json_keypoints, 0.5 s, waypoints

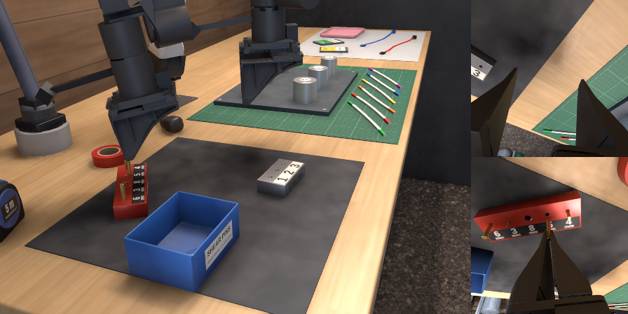R 277 -60 913, 12 11 -99, -65 76 0, 4. L 364 159 961, 3 0 -100, -51 86 -2, 75. Camera 751 -533 1190, -47 78 -41, 87 50 -3
{"right": {"points": [262.3, -72.6, 1031.0, 285.0, -68.5, 912.6, 269.5, -50.6, 912.6]}, "left": {"points": [360.4, 159.1, 1080.8, 339.8, 200.0, 960.1, 388.2, 118.2, 961.6]}}

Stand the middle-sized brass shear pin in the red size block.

{"right": {"points": [263.7, -71.1, 1027.7, 283.5, -67.4, 909.0, 270.4, -52.3, 909.0]}, "left": {"points": [360.8, 158.6, 1080.4, 339.8, 199.6, 959.9, 388.4, 118.0, 961.1]}}
